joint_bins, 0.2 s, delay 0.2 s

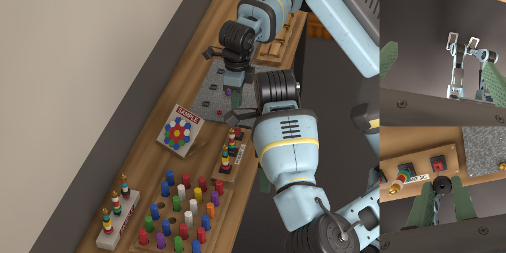R joints 133 21 -95 91 -78 89 -111, 523 -67 952, 0 0 -100, 1 -100 0, 24. L joints 149 65 -80 124 -58 111 -114, 355 294 1093, 0 0 -100, 0 -100 0, 110. Torso joints 359. Base. Camera 187 1230 2040, 26 -71 -66, -95 -30 -5

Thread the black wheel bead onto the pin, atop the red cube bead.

128 127 128 127 128 128 128 43 128 128 128 128 128 128 128 255 128 128 128 128
